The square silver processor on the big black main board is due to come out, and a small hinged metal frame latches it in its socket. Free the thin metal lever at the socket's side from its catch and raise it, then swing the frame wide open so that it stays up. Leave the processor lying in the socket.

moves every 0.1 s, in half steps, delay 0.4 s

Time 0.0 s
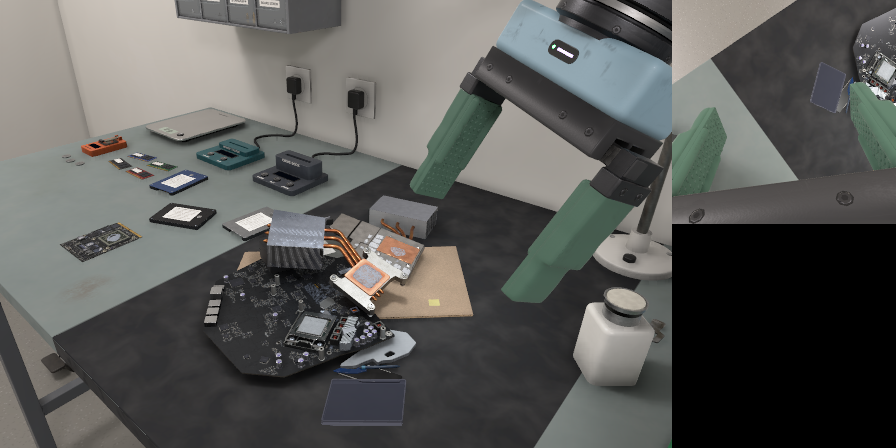C529 R522540321456590501460480589094

hold
R494506511509500504500
R486514532524500509500
R477526552540498514500
R470536568549496516500
R466544579552494513500
R465548583551490507500
R465554583546488502500
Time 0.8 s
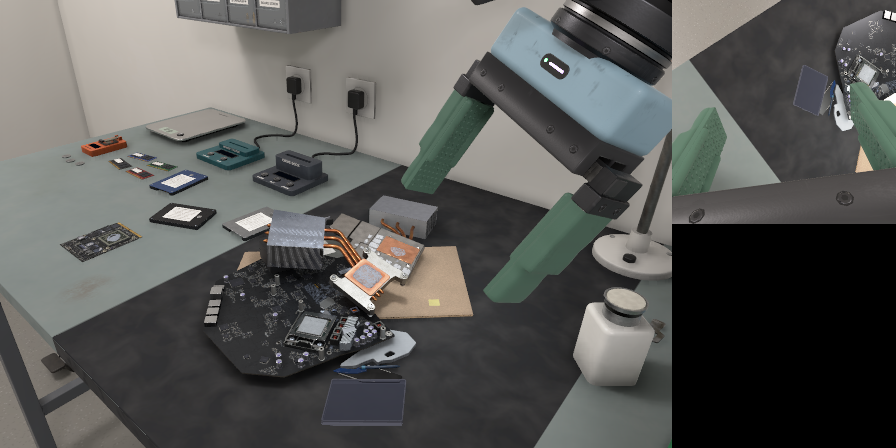C529 R520543327451586514461464585094

R465560581538486498500
R465564575529482492500
R468566570520480487500
R470568568513478485500
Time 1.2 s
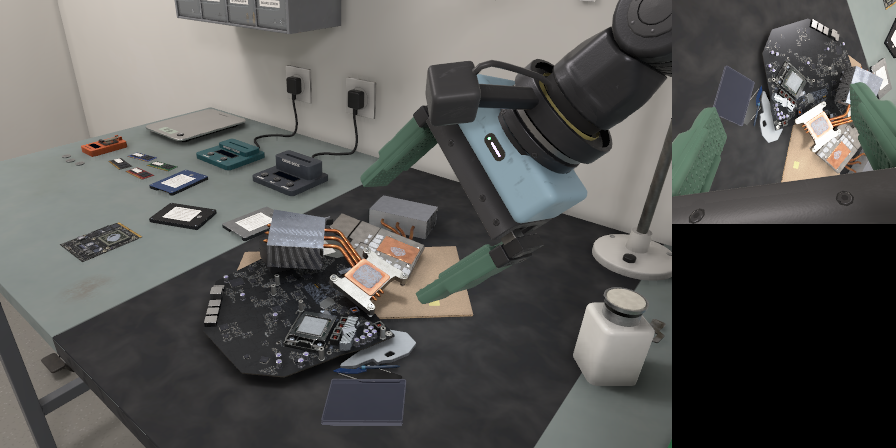C529 R512553345444573539459434563094

R473568563506476482500
R472572559500472480500
R473574555493470479500
R475572553489470478500
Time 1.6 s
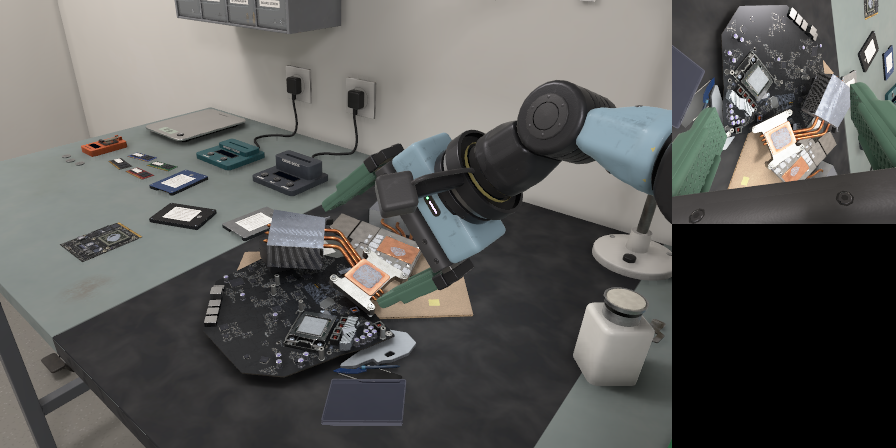C529 R505567360443570543446429545094

R481562543486472481500
R486548532486478485500
R493526516492488492500
hold
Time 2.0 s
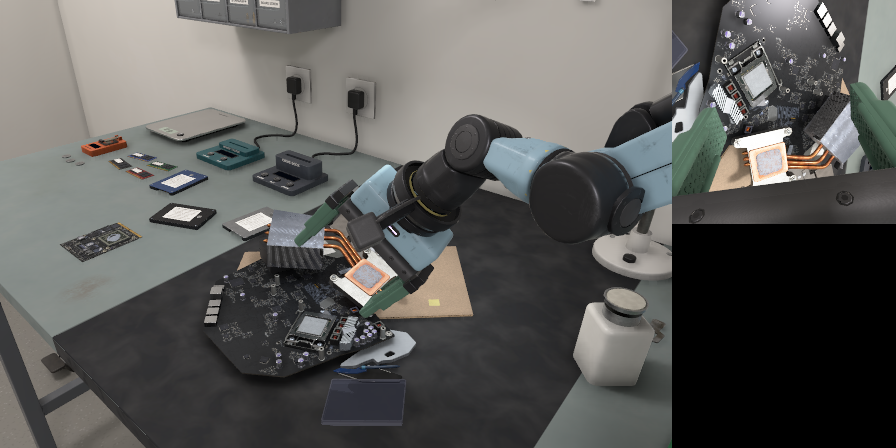C529 R499582372447580529428440534094

hold
hold
hold
R499508504497500488500
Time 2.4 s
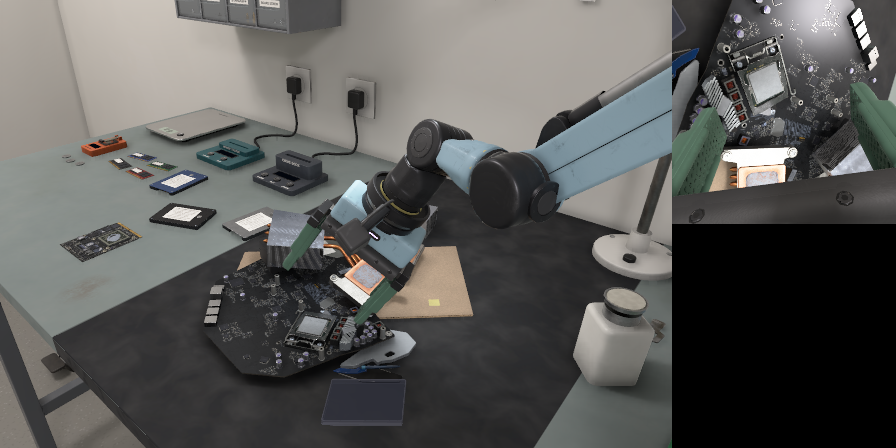C529 R497589376450585518420447529094

R498518509493498477500
R498524511489498470500
R498526511488498466500
R500526508488498464500
R499526506488498464500
R499524504488498464500
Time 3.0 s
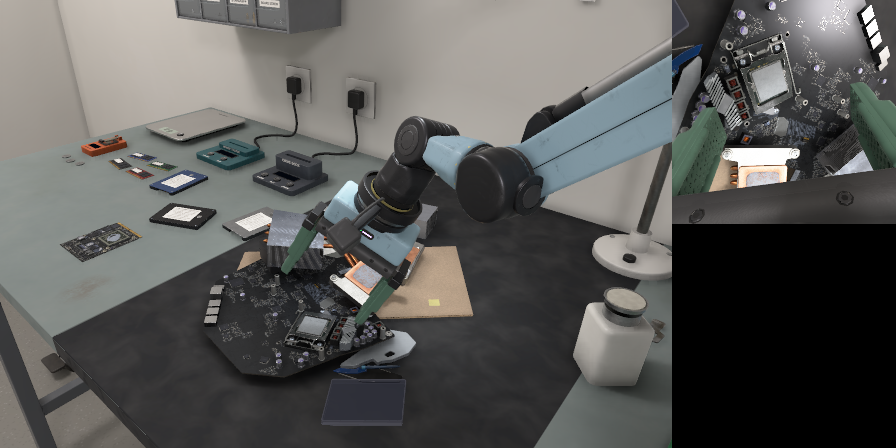C529 R497591377460590514415457530094

R498520502488498466500
R498518502489498468500
R500516502490498474500
R500520500494500483500
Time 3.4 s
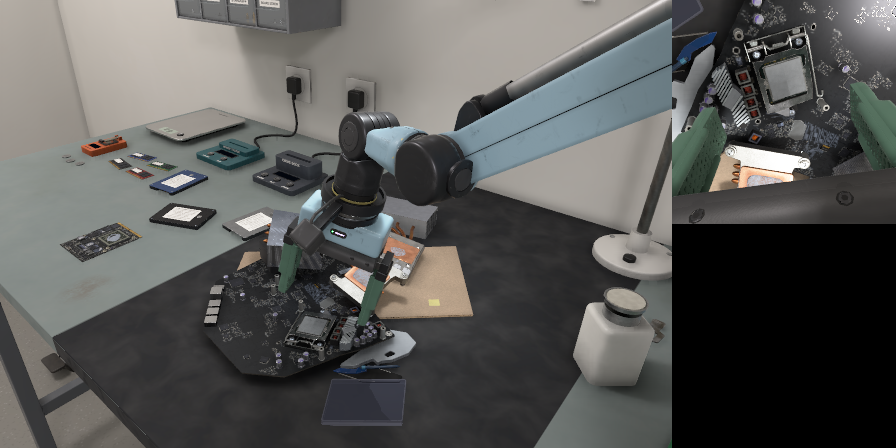C529 R497597379485599505407484532094

R502522500
R502522500
R500518500
R500512500
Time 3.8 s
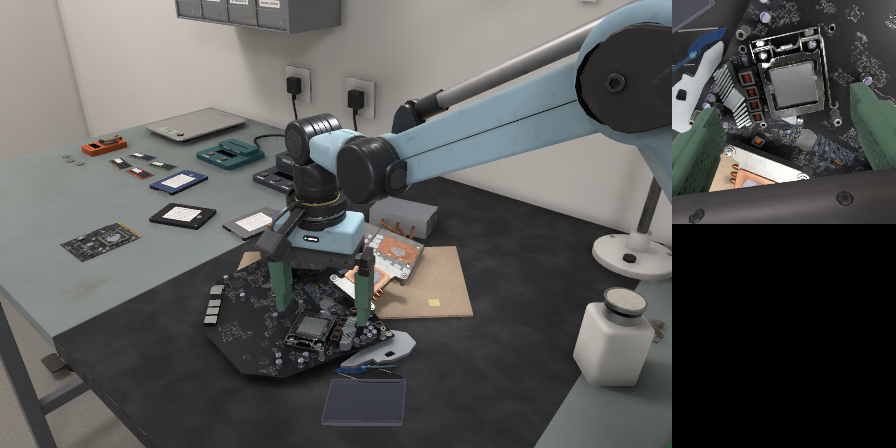C529 R497600379507600498405507531094

R500508500500498500483
hold
hold
hold
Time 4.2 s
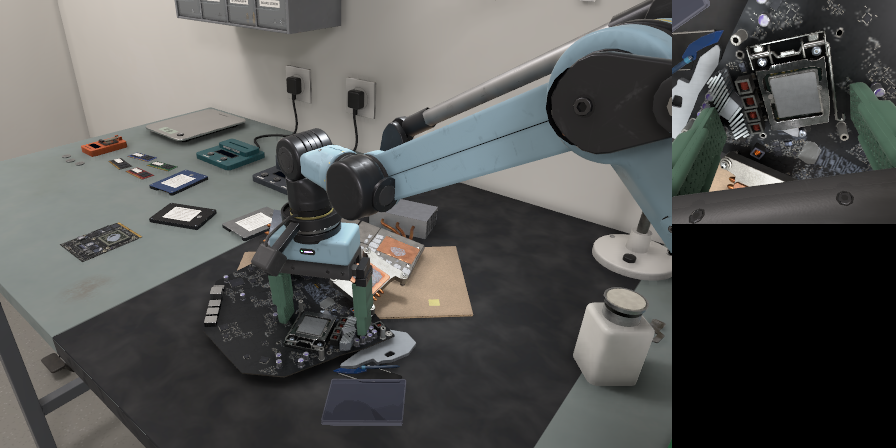C529 R497604379508600498405508531094

hold
hold
R500508500501500504500
R500508500502500508500
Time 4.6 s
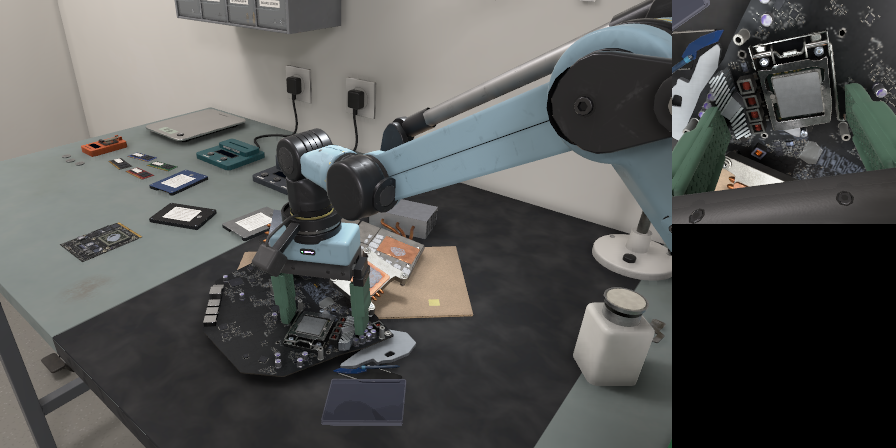C529 R497604379508600498405508531087

R500506500503500514500
R500504500506500517500
R500502500507500523500
R500500498508498525504
R500498498508498527500
R502496498508496527500
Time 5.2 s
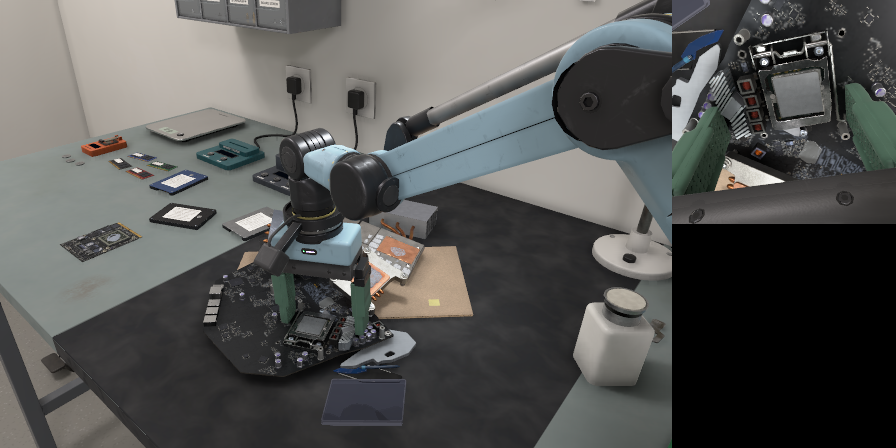C529 R497604379504600499405504530087

R502494498508496525500
R502496498507498521510
R500498500505500513500
R500500500
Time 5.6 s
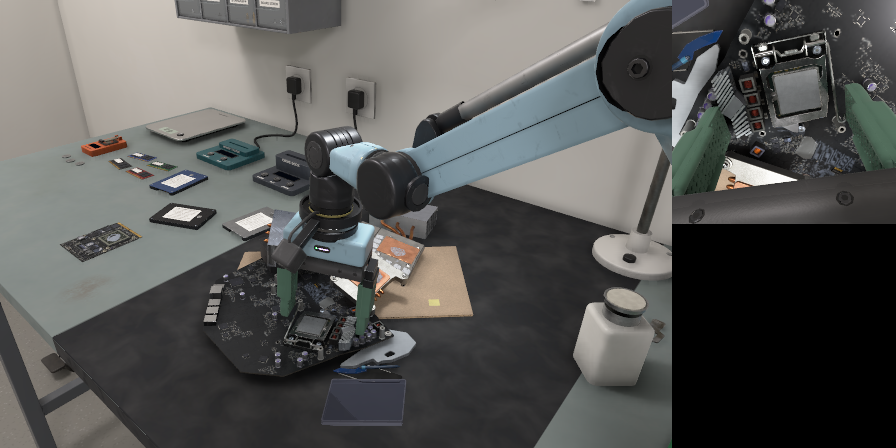C529 R497602379490599503405490528087

R498490500
R498478500499506504460
R494474499493530506460
R489482498485560507460
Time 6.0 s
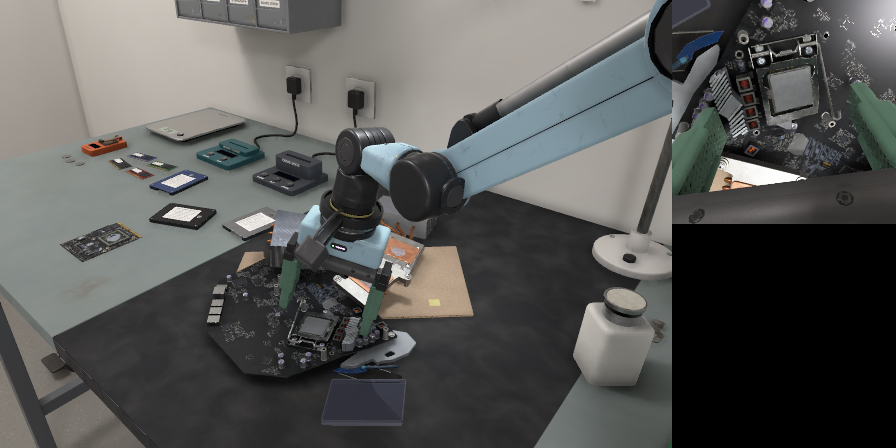C529 R497600378480598505406479525094

R483488498480580511500
R482490500478590511500
R480492500478594511460
R478496503477594509470
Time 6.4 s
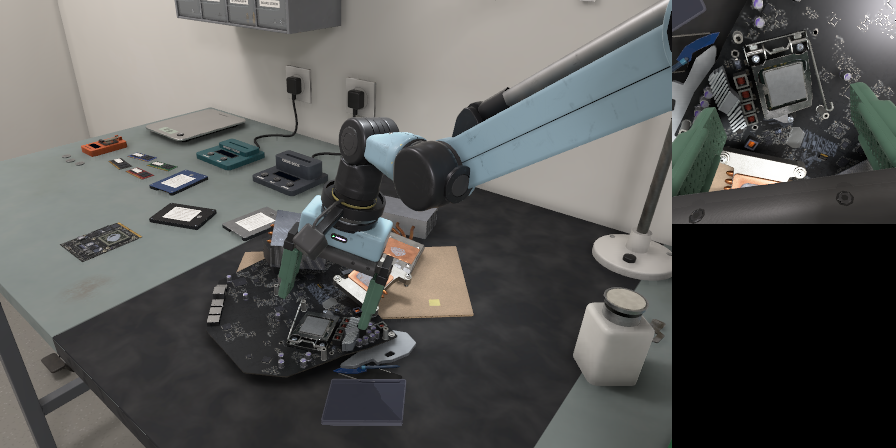C529 R497596378478597506411478540094

R477500505476594511500
R477502507476594511500
R480502511476594511500
R484504512477592509500
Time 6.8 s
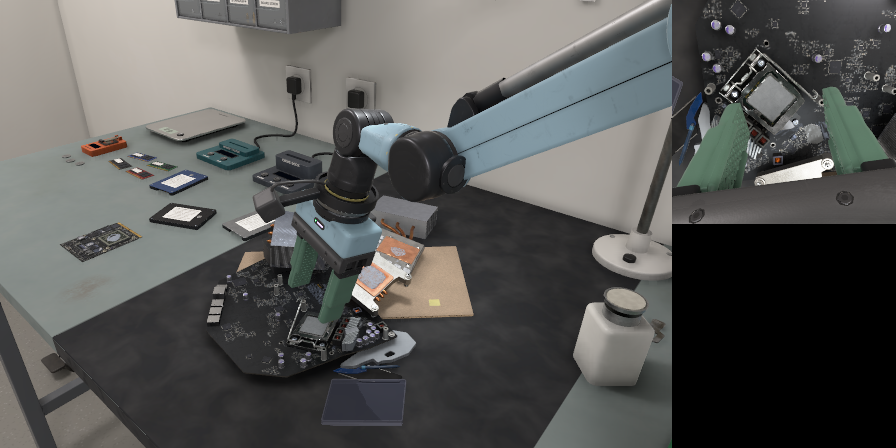C529 R492594378474596506456483588054

R488506513479586509500
R492506512481572508500
R496502509489544506500
hold
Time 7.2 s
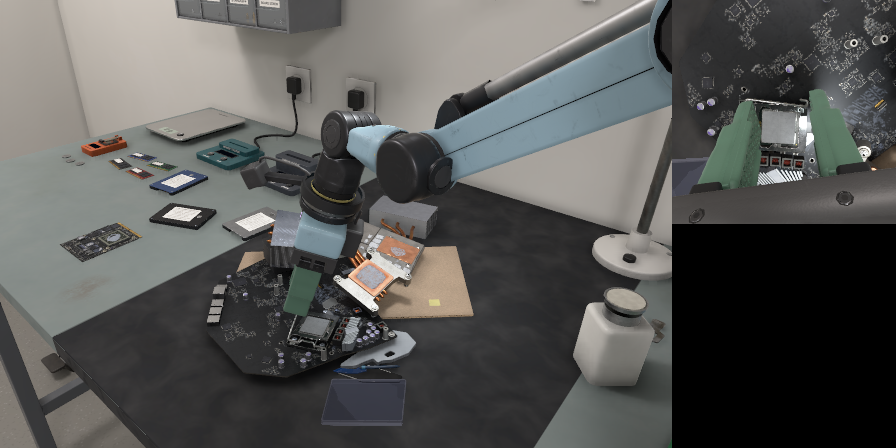C529 R488595380472596507515497599034

hold
hold
R497516503
R493528506498502502500
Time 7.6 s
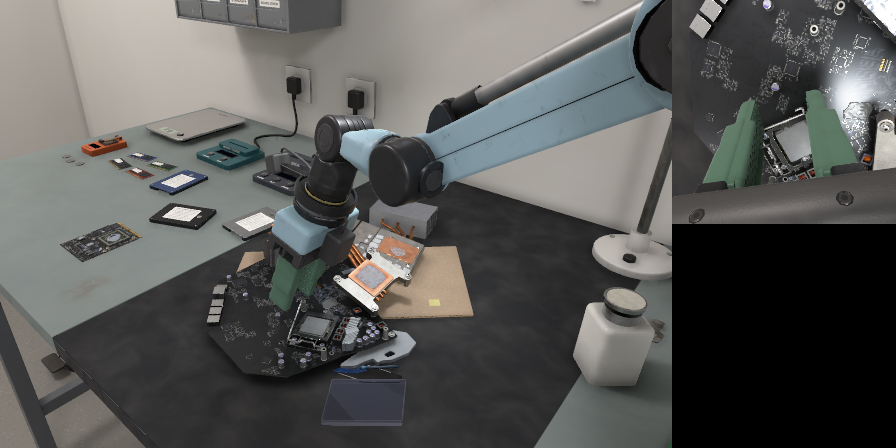C529 R486596382471595510561511578034

R492516500495502513500
R494496493490502527500
R494482489495504532500
R492476483503506530500
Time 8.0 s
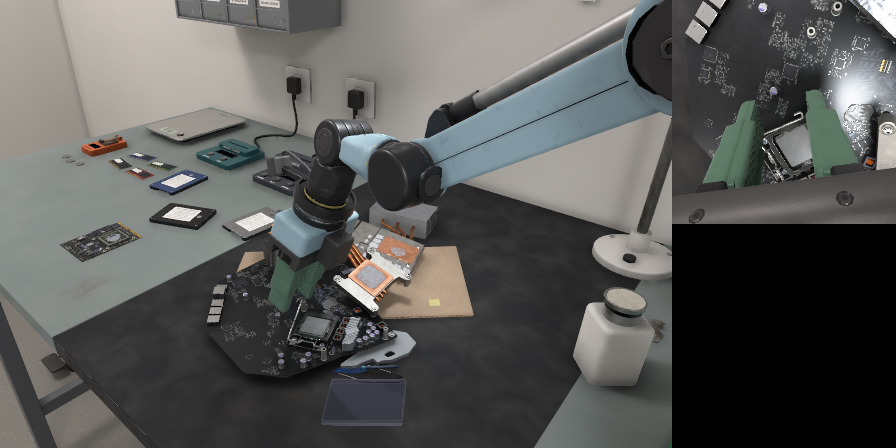C529 R486598383470595510562511578034

R494466471510504526500
R497460460513502524500
R494468456517502523500
R493482459518502525500
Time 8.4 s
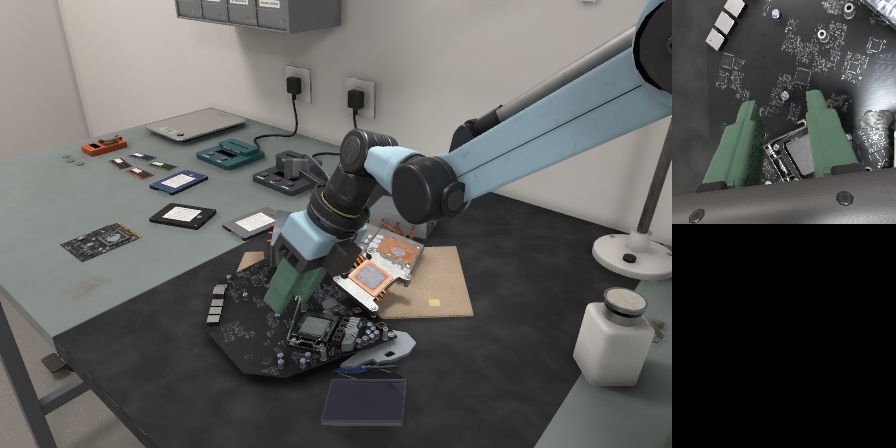C529 R484596380451587509560526576034

R491494461518502525500
R491500461515502523500
R493504467512500518500
R494506473509498512500
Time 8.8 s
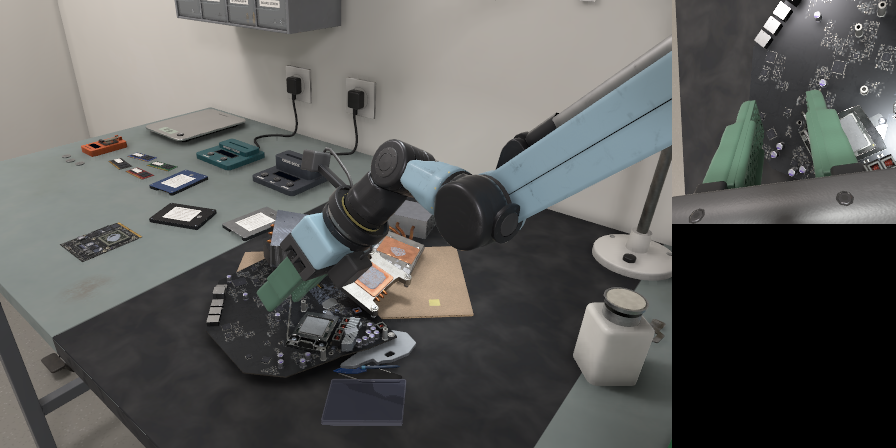C529 R483589372437575519556527578034

R493508479506498507500
R499506488503498503500
R511496502500496500500
R525488519499492496500
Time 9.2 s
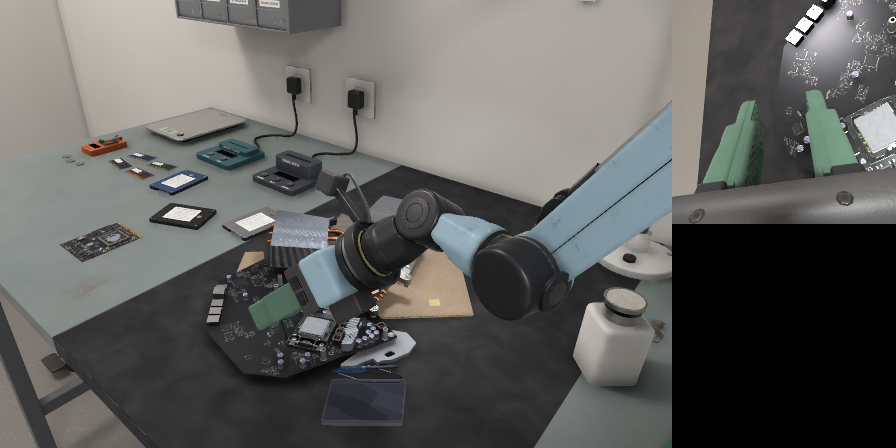C529 R482590365428564526553527580034

R533486540501490494500
R537492555500488492500
R533504565500486490500
R524518564500486490500
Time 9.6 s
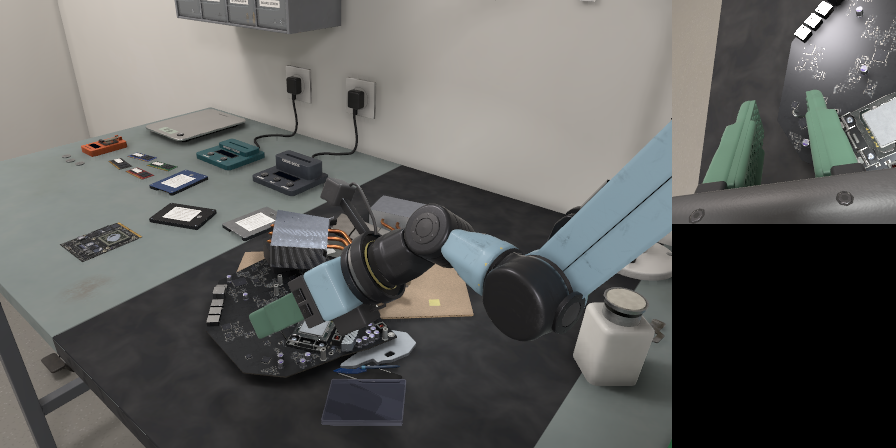C529 R483590364426563525551527582034

R515528552500488492500
R509532533499490494500
R503522516
hold
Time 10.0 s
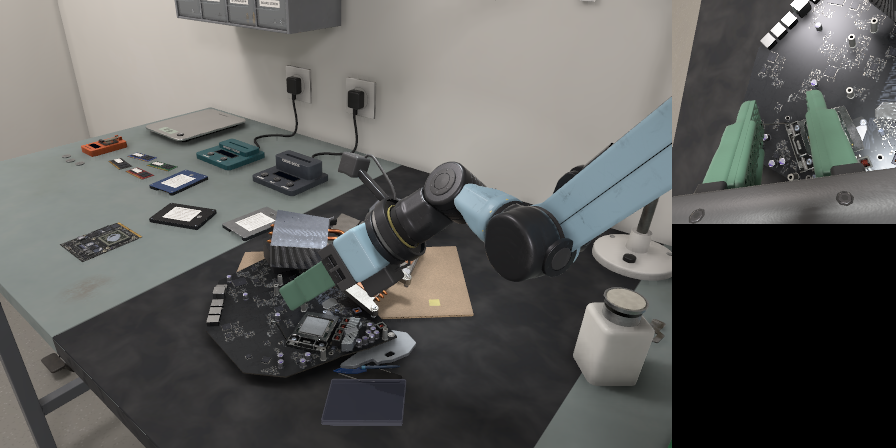C529 R490590377429568517543524587034

R500500500
hold
R498502500
R496516501500500498500
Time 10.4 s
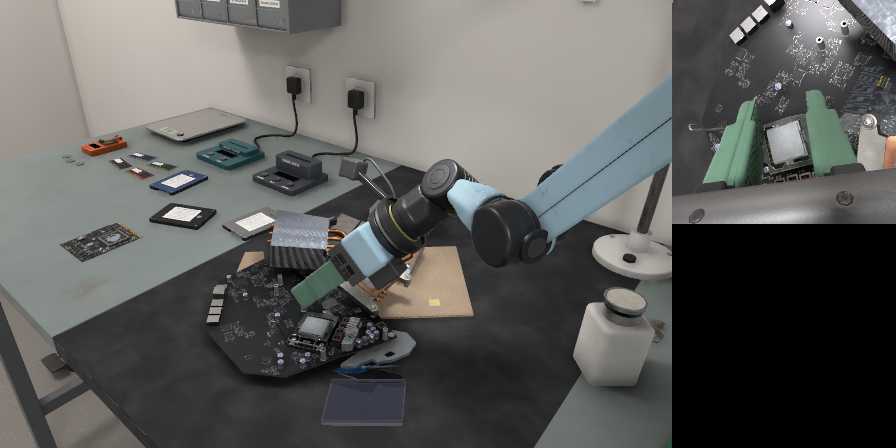C529 R491594382430570514540523589034

R495530503499502496500
R496532501499502494500
R498524500
R499514496500498498500
R499506494
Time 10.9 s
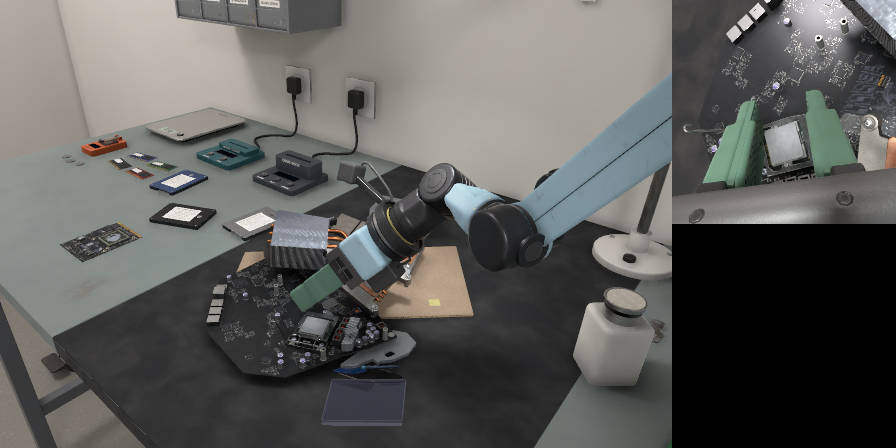C529 R491597382430570514540523589034

R499500494
R499498494
R499496494
R499492496
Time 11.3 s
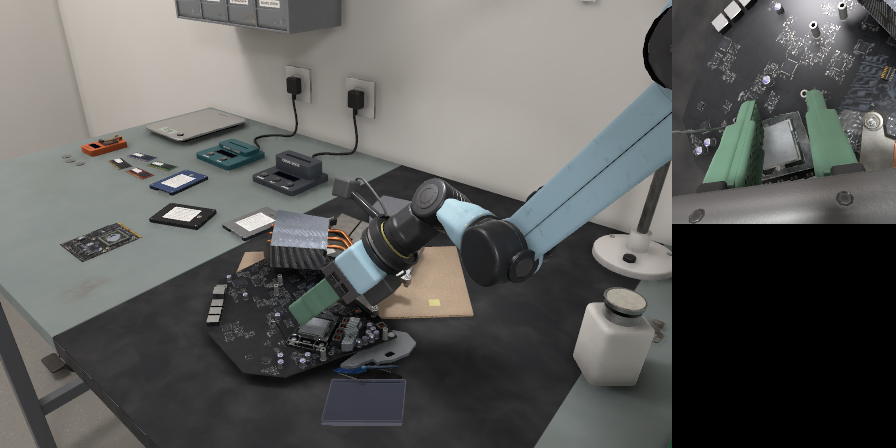C529 R490601382432572513541522588034

R499484496
R498478492500502502500
R495472489501502504500
R494468483501500506500
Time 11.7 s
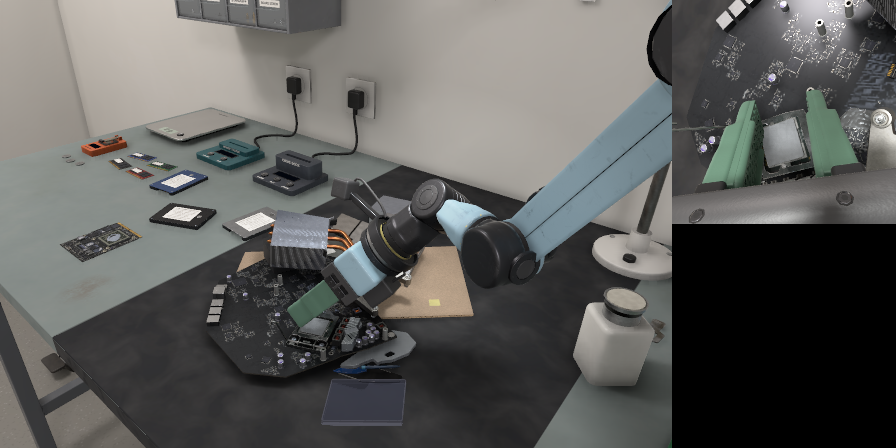C529 R490600381432572514541522588034

R495466479502500508500
R494468475504502507500
R491472469504502507500
R488476466504502507500
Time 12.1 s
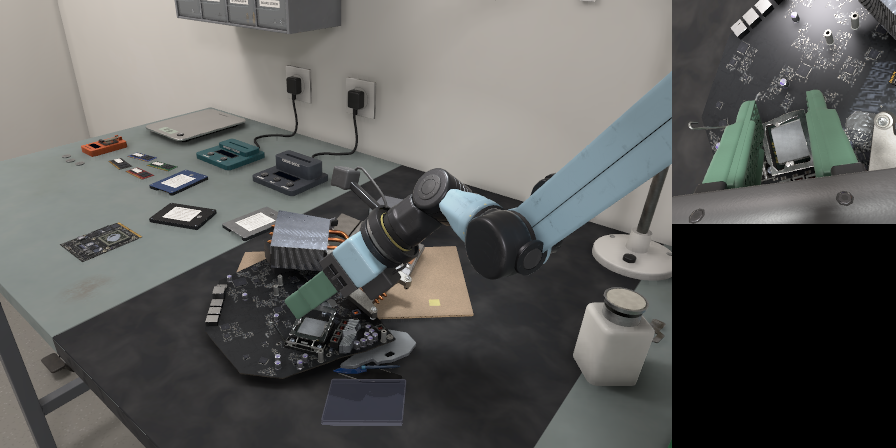C529 R490595379431571515541522588034

R488484464502502508500
R490490465501502506500
R491496467501502506500
R492500473
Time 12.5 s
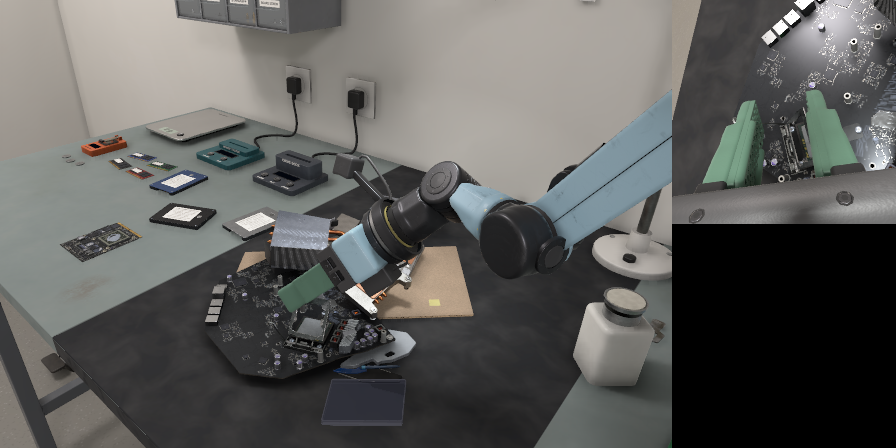C529 R488588372427566518541522588034

R493504479500500502500
R495504487
R499502494
hold
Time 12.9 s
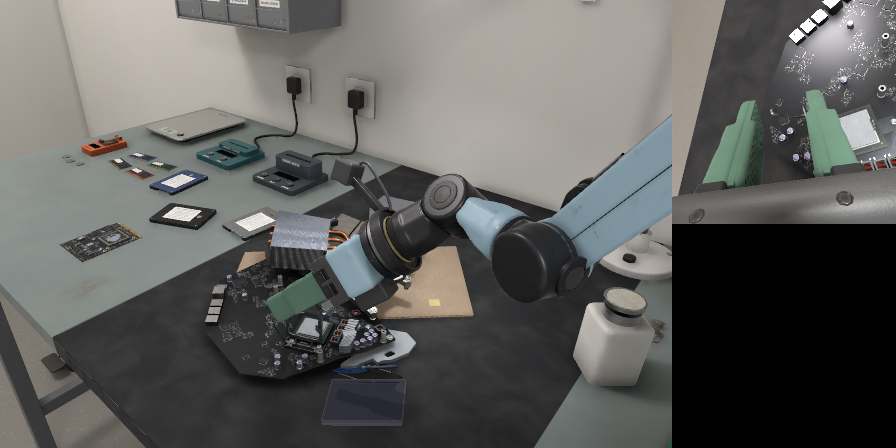C529 R486587366425563519542523588034

hold
R500500500
R500500500500500500540
R503496503500500500540
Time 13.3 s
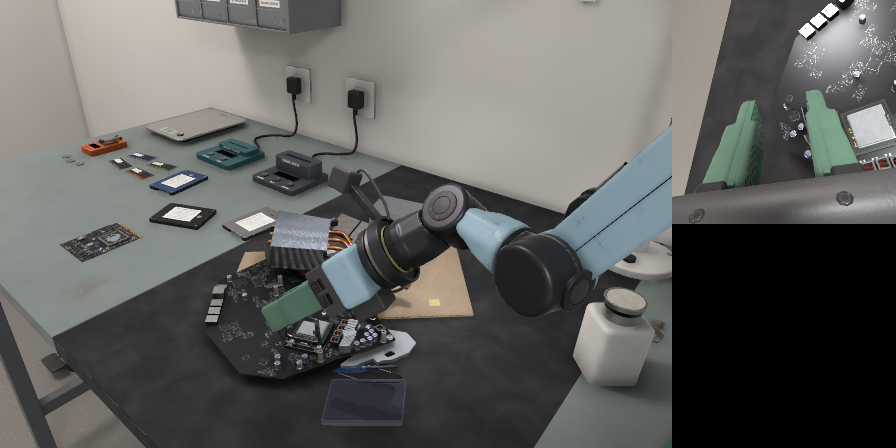C529 R485588364425563519541523588034

R508490507500500500540
R517476511500500500540
R525460511500500500540
R539446512500500500527
R548440512
R545446511
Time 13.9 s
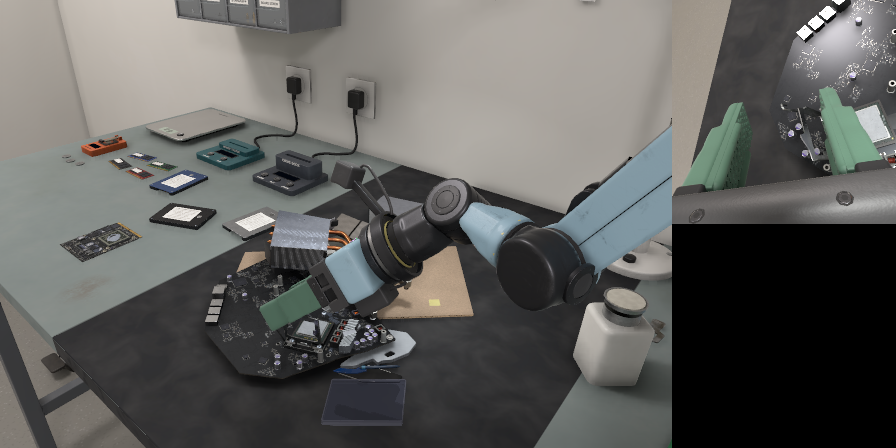C529 R487585365425563519541523588067

R534460507
R519478504
hold
hold
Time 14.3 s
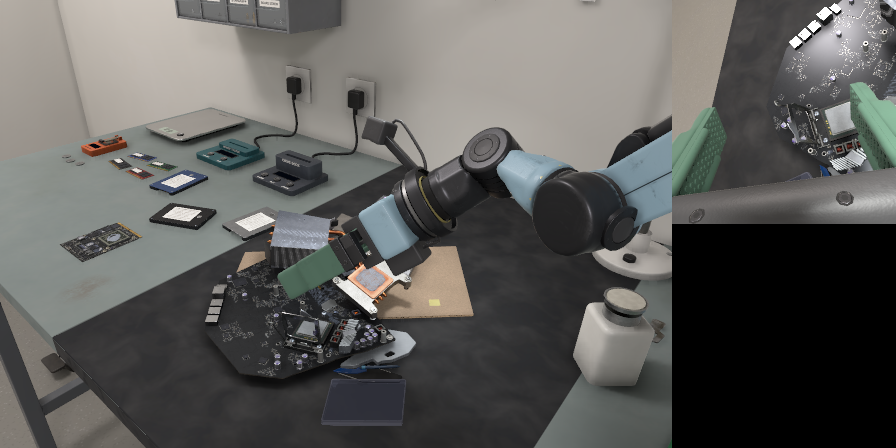C529 R495575367425563519541523588094

hold
hold
hold
hold
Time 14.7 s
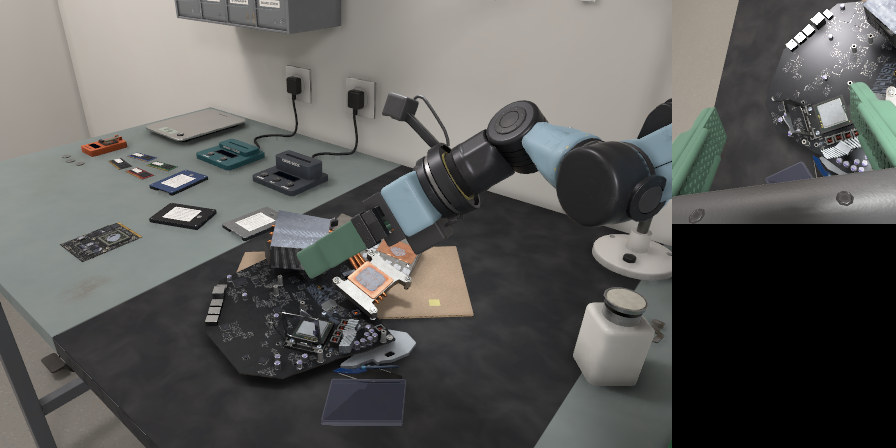C529 R499571368425563519541523588094

hold
hold
hold
hold
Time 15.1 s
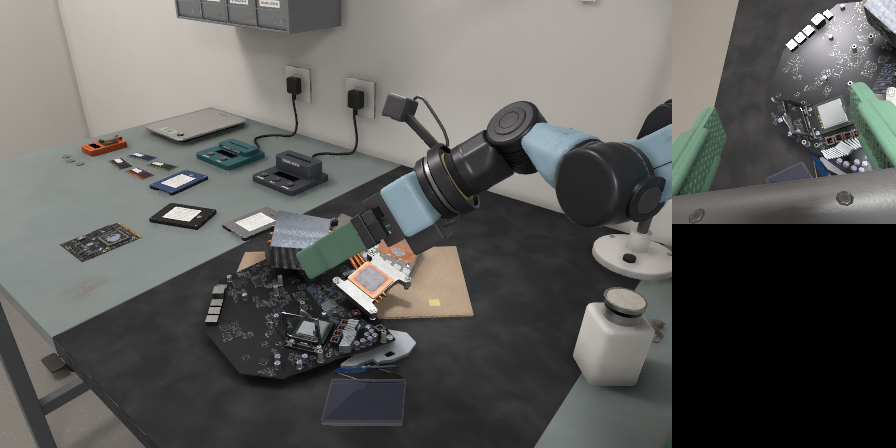C529 R499571368425563519541523588094

hold
hold
hold
hold
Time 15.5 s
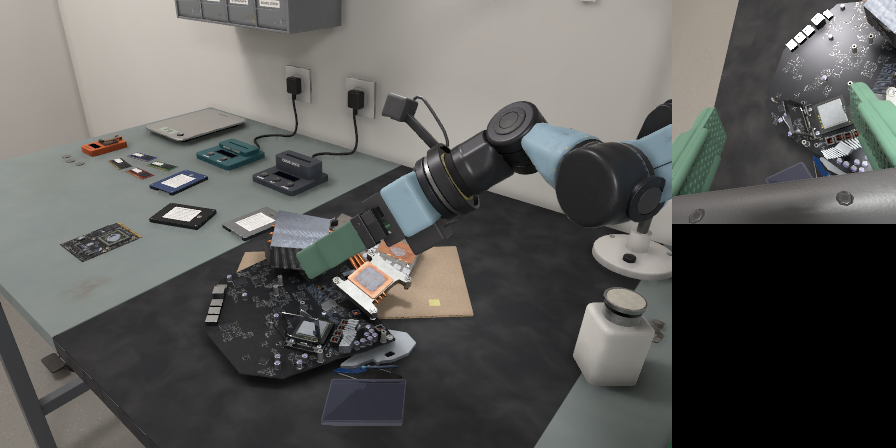C529 R499571368425563519541523588094

done
